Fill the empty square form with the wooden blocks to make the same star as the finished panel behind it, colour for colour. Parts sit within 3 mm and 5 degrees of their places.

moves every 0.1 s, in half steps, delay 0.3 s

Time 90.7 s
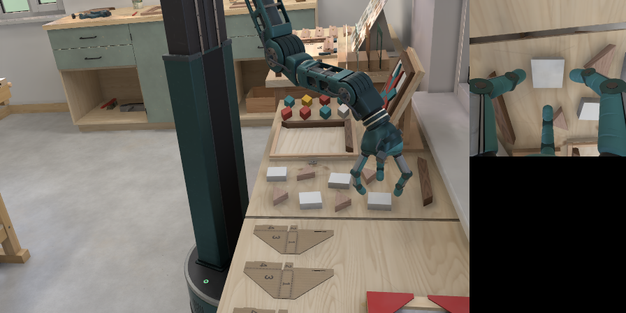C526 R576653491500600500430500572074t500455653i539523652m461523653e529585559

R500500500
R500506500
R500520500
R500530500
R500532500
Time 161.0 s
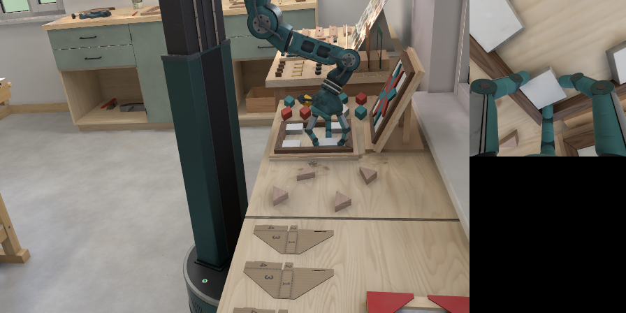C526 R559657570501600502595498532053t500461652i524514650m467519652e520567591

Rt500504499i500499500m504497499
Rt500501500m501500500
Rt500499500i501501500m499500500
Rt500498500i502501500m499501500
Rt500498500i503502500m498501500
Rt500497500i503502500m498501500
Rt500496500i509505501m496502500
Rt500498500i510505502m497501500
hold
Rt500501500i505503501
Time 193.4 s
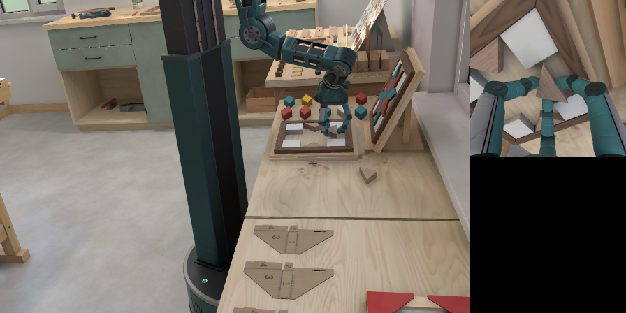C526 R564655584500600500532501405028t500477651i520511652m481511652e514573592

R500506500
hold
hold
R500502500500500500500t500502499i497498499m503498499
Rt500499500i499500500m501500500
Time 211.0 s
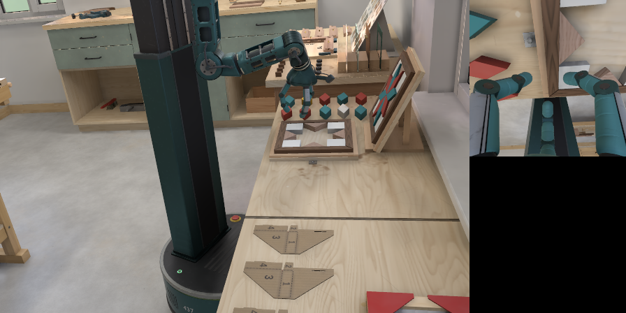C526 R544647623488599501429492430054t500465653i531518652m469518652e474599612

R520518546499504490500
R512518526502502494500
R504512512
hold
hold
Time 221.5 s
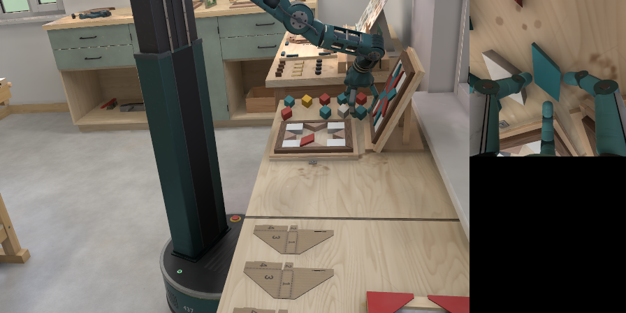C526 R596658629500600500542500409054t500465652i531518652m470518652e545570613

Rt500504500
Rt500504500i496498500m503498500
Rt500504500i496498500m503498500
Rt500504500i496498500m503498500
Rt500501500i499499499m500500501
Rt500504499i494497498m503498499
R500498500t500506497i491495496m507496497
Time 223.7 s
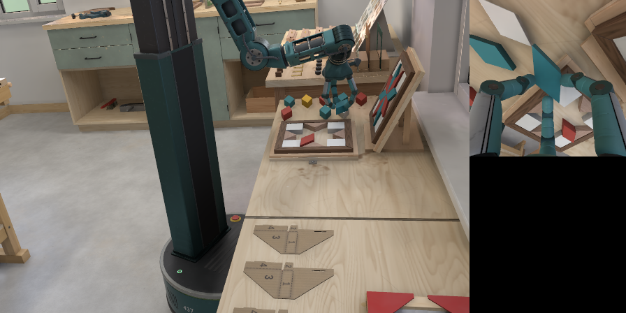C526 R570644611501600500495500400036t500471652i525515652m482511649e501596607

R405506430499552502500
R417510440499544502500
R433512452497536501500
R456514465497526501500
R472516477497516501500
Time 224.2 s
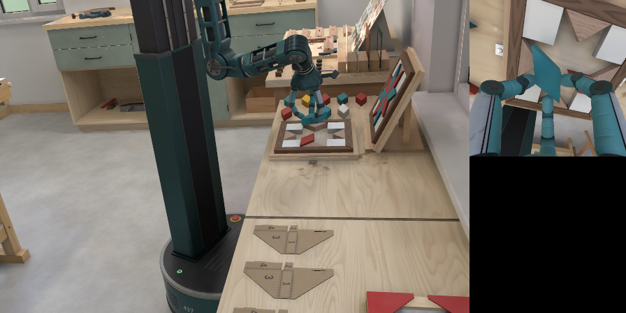C526 R543644592501600501448502414036t500471652i525515652m482511649e478599614

R486512489
R496504495500502500500
R501500498
hold
R502500501499500502500
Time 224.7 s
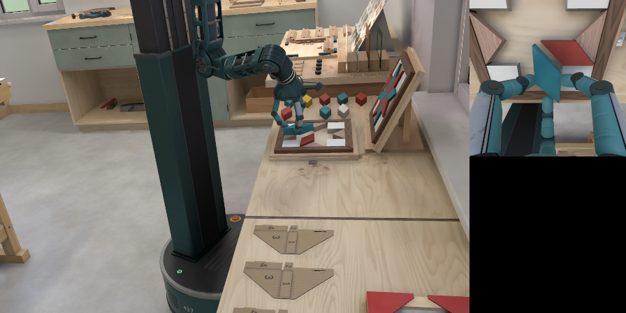C526 R534647586502600500435501424036t500471652i525515652m482511649e474598618

R503502499500500504500
R504504498498500506500
R502510497498500506500
R501512498498500506500
R501508498
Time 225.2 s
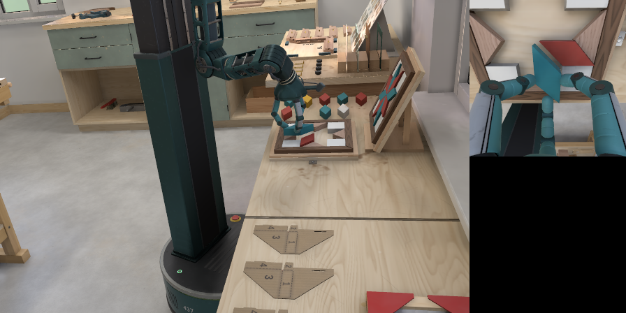C526 R534648585500600500434500425036t500471652i525515652m482511649e475599617

R501504498
R501504498502500497500
R501506498502500494500
R498510499502500494500
R497512501502500494500
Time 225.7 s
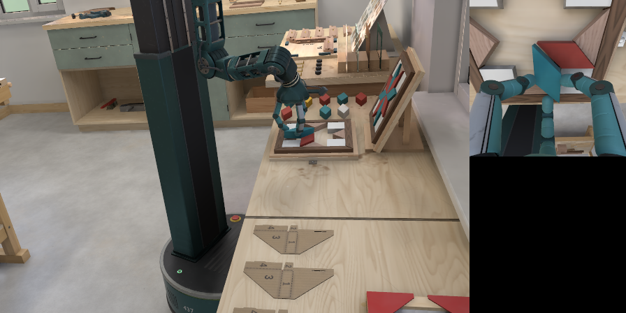C526 R534650585496600499434497425036t500471652i525515652m482511649e476599616

R496512500500500496500
R496510500
R497506501
hold
hold
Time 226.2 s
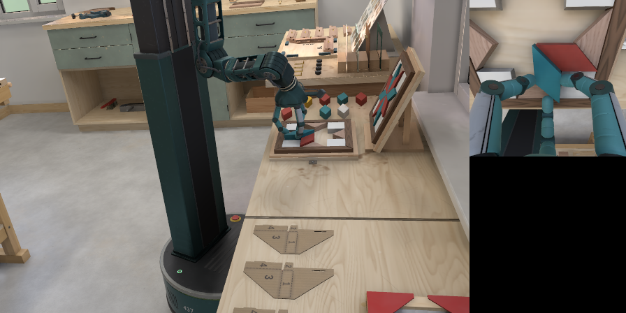C526 R534653585501600500434501425036t500471652i525515652m482511649e475598618

hold
Rt500504499i496497499
Rt500501500i499500500
Rt500499500i501500500m499501500
Rt500498500i501501500m498501500
Rt500498499i502501499m497502500
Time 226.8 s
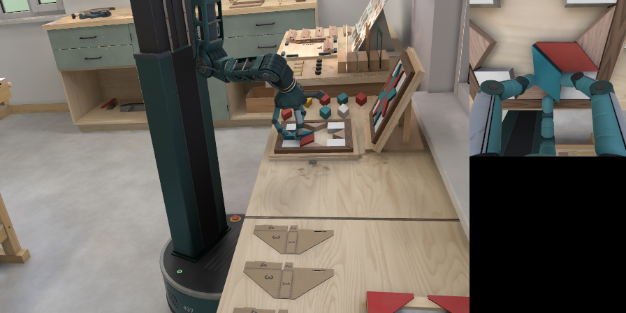C526 R534653585501600500434501425037t500471653i526515652m482511649e475598618

Rt500497499i502501499m497502500
Rt500496500i503502500m493504502
Rm492505502
Rm493504503
Rm495503501
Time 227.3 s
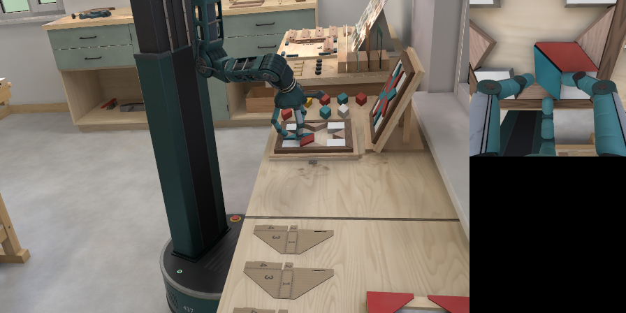C526 R534653585501600500434501425045t500467652i529516652m478513650e475598618

R500494500m497502501
R500486500m496502501
R504480505
R510482514
R521486530500502500500
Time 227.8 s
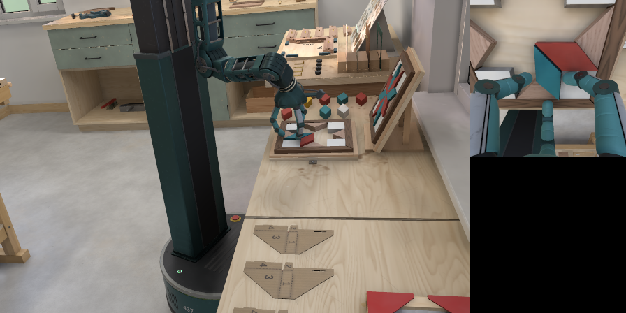C526 R534652585501600500434501425053t500465652i530517652m470517652e475598618

R534488550500506500500
R547488571500506500500
R559490585500506500500
R567492595502508501500
R568496598503508499500
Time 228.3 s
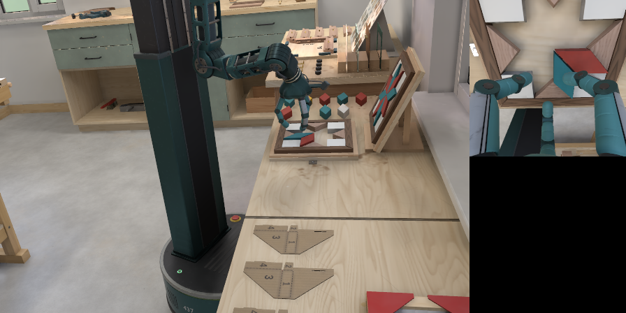C526 R541648595501600500432500427053t500465652i530517652m469518652e473598617

R568500598501508498500
R567500595501508498500
R568502598501508498500
R568504598501510498500
R568504598502510501500
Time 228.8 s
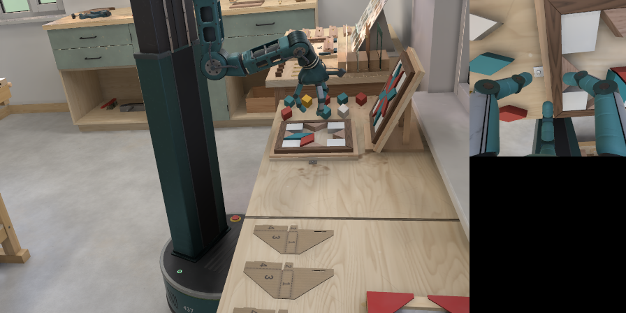C526 R560647622500600500427500432053t500465652i530517652m469518652e481599612

R569506596502508501500
R569508596501508498500
R567510595501508498500
R561512587500506500500
R551514573501506498500
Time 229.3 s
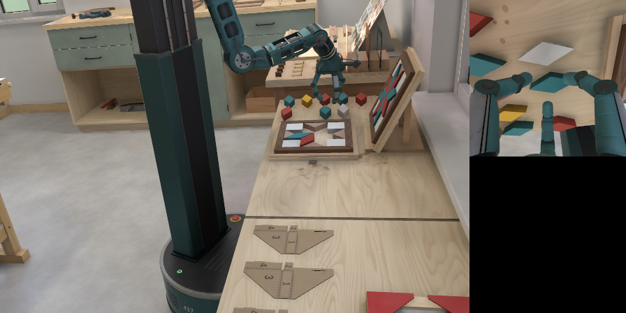C526 R578648649500600500422499438053t500465652i530517652m469518652e502596618

R538514553501506498500
R525514535
R516512520
R506506506
hold
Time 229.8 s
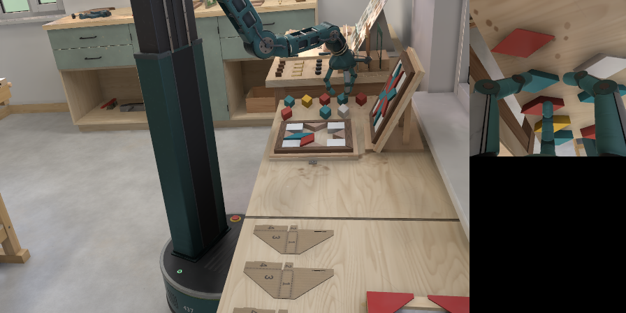C526 R591652667499600499418499442053t500465652i530517652m469518652e517589629

hold
hold
R500510500
R499520497
R499522497
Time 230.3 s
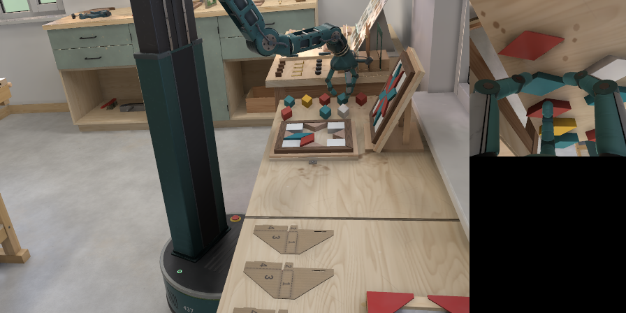C526 R591653667500600500419500442053t500465652i530517652m469518652e518589629

R498520499
R500510500
hold
hold
hold
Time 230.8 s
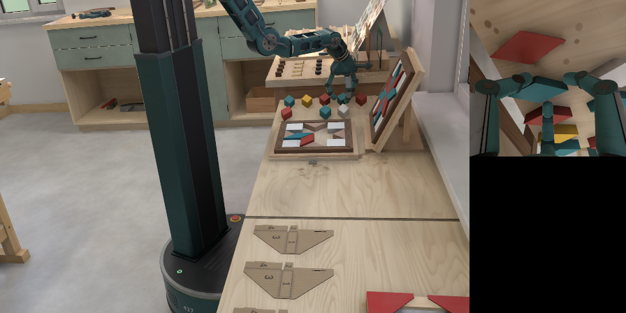C526 R591658667500600500419500442053t500465652i530517652m469518652e518588629

Rt500505500i496498500m504498500
hold
Rt500505500i496498500m504498500
Rt500504500i496498500m504498500
Rm504498500
Rt500503499i497498499m504498499
Rt500506498i494496498m508495497
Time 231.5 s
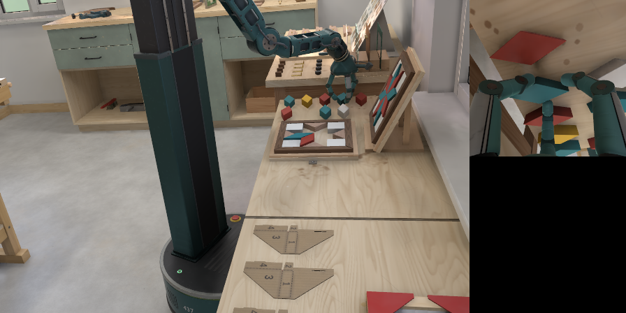C526 R591658667500600500419500442045t500470653i526515652m472516652e518588629

Ri494497497
R500494500t500508498i494496498m509495497
R500482500
R500470500
R500464500
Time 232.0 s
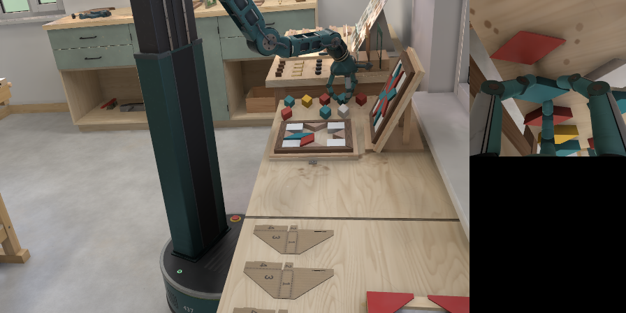C526 R591658667500600500419500442037t500471652i519511650m474515652e518588629

R499466494
R494476484t500505498i502501501m507496498
R487482465500496500500
R480482442500490500500t500504498i503502501m506497498
R471482420500488500500
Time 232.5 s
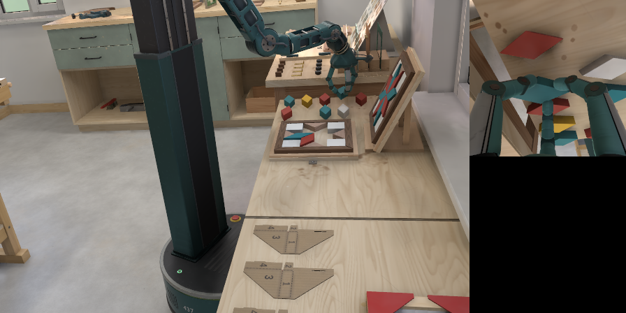C526 R591650666500600500419500442035t500472653i517510650m474515652e516590628

R464486401500486500500t500505499i501500500m507496498
R461490390499484502500t500507498i498499499m509495497
R461492387501482503500i497498499
R460494389501482503500m509495497
R460496389499482502500
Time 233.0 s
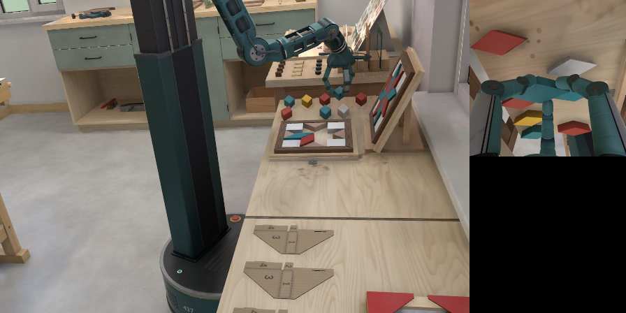C526 R584645646501600500425501434037t500472652i519511650m474515652e505595617

R461496387499482502500t500506498i501500500
R461498387499484502500m508496497
R459500386499484502500
R459502386499482502500t500505498
R461502387499482502500t500506498
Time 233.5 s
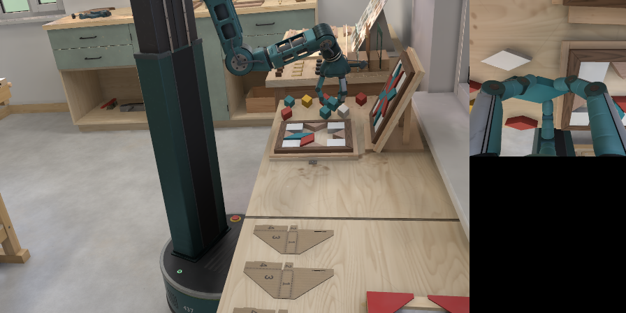C526 R572644615500600501437501422035t500472652i517510650m474515652e496597609

R462504385499484502500
R465508395499486502500t500507498i499499500m509495497
R471512412499488502500
R477512433499490502500
R484512454499492502500
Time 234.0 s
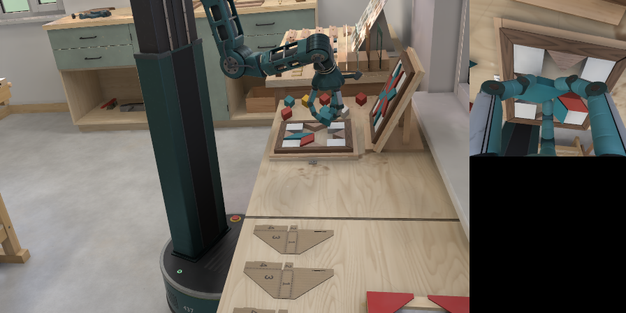C526 R561644585500600501450501413036t500472652i518510650m474515652e497597601

R493510474
R497506491t500506498i501500500m508496498
Rm507496498
Ri501501500
Rt500505498
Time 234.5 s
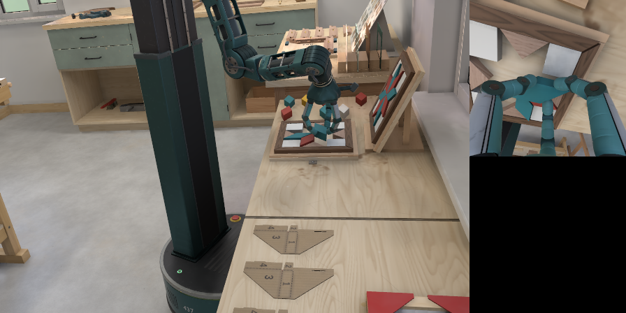C526 R556647571499600501457501410035t500472652i517510650m474515652e499596597

R500502500497500501500
R502504501494498498500t500506498m508496497
R501506503494498498500t500507498i499499500m509495497
R499510502494500498500
R499510502494500498500m509495497
